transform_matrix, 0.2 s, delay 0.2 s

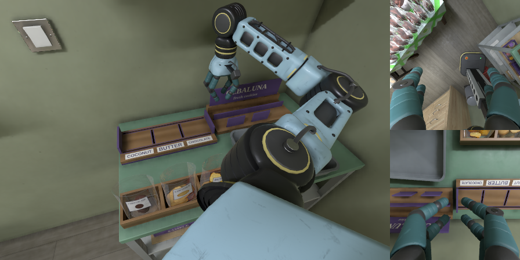R 256 -566 1077, 0 0 -100, 71 71 0, 22, tips 18 -19 131, 19 19 131, -19 19 131, -19 -19 131. L 329 318 1221, 0 0 -100, 0 -100 0, 112, tips 19 66 131, 19 -66 131, -19 -66 131, -19 66 131. Base. Head -62 46. Camera 89 -72 1431, 33 -61 -72, -88 -47 0
right matrix: -0.706 0.708 0.004 0.256 0.708 0.706 -0.001 -0.566 -0.004 0.002 -1.000 1.077; gripper: 0.022; thumb: 0.018 -0.019 0.131; index: 0.019 0.019 0.131; middle: -0.019 0.019 0.131; ring: -0.019 -0.019 0.131
left matrix: 1.000 0.000 -0.003 0.329 0.000 -1.000 0.000 0.318 -0.003 0.000 -1.000 1.221; gripper: 0.112; thumb: 0.019 0.066 0.131; index: 0.019 -0.066 0.131; middle: -0.019 -0.066 0.131; ring: -0.019 0.066 0.131
base: 0.000 0.000 0.000
head: -1.081 0.801

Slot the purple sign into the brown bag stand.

right matrix: -0.525 0.851 0.000 0.251 0.850 0.524 -0.058 -0.600 -0.049 -0.030 -0.998 1.073; index: 0.019 0.020 0.132; middle: -0.019 0.019 0.132
left matrix: 1.000 0.000 -0.002 0.329 0.000 -1.000 -0.001 0.318 -0.002 0.001 -1.000 1.221
